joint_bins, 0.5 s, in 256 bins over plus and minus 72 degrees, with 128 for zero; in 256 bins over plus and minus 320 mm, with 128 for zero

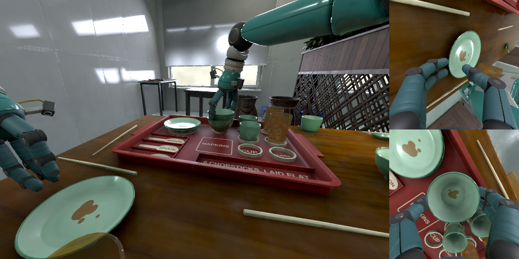R joints 106 36 -72 49 87 -73 81, 710 -96 825, 20 15 -97, 70 -71 4, 83, tips 0 -53 145, 12 47 146, -12 47 146. L joints 77 93 -71 112 -48 59 -92, 387 240 805, -21 -61 -76, -27 -72 65, 26, tips 0 24 145, 12 -19 146, -12 -19 146. Torso joints 391. Base. Head 0 21. Camera 190 0 956, 94 0 -35, 0 -100 0

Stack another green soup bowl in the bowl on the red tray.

128 128 128 128 128 128 128 137 128 128 128 128 128 128 128 128 128 124 123 126 129 123 121 129 53 128 128 128 128 127 128 128 127 128 128 128 128 128 128 128
